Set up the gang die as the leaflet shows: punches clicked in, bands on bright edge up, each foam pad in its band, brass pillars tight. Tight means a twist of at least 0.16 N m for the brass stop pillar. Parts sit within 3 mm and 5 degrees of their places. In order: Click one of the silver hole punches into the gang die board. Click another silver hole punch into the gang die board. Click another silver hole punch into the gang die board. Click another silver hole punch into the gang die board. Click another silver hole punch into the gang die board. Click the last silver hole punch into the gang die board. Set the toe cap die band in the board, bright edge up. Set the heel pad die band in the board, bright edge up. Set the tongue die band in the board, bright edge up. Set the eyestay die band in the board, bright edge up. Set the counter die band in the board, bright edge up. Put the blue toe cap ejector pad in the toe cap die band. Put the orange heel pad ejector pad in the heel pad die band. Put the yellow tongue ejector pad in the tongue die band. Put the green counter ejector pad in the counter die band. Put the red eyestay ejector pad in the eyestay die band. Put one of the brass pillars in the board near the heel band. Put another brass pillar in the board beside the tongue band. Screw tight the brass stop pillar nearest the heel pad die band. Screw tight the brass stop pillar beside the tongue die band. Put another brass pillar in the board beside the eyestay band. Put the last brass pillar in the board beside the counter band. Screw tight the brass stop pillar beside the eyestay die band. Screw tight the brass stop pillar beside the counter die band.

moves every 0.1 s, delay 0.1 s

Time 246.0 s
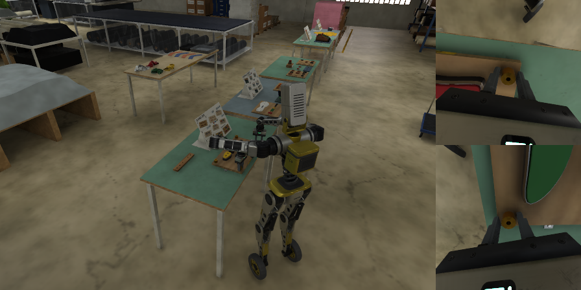C533 R593821758500600500400500503036e648745716 L547821664500600498466498406035e500736620

R500500500500442500500 L500500500500442501500
R499500500500442500500 L500500500501442501500
R499500500500442500500 L500500500501442501500
R500500500500442500500 L500500500500442500500e500505497
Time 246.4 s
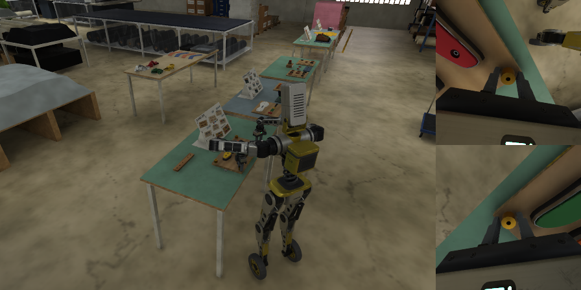C533 R593821758500600500434500425036e648745716 L547821664500600499551499414035e500739617

R501500500500442500500 L500501500500442500500
R500501500500442500500 L500500500500442501500
R500500500500442500500 L500500500500442501500
R500500500500442500500 L500500500501442501500e500507496
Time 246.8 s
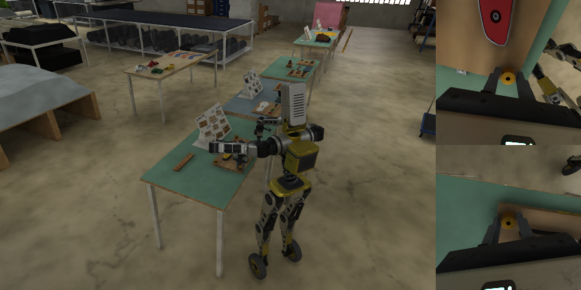C533 R593821758500600500515500401036e648745716 L547821664500600499599500483035e500742616

R500500500500442500500 L500500500501442501500
R500500500500442500500 L500500500500442500500
R500500500500442500500 L499500500500442500500e501506497
R500500500500442500500 L500501500500442501500
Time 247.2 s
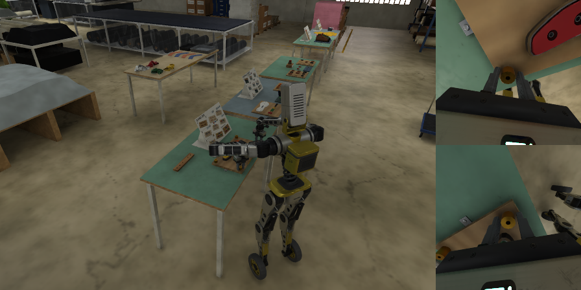C533 R593821758500600500585500448036e649746716 L547821664500600499576500565035e500745614

R500500500500442500500 L500500501500442501500
R501500500500445500500 L500500500500446500500e501506498
R500500500500466500500 L500500500500466500500
R500500500500488500465 L500500500500488500465
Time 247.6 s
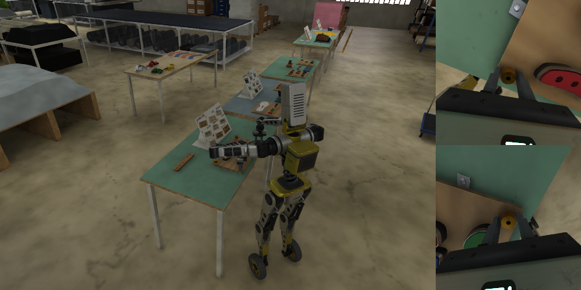C533 R593821758500600500597500526036e649746716 L547821664499600499506501600035e500748613

hold
hold
hold
R500500500500504500500 L500500500500504500500
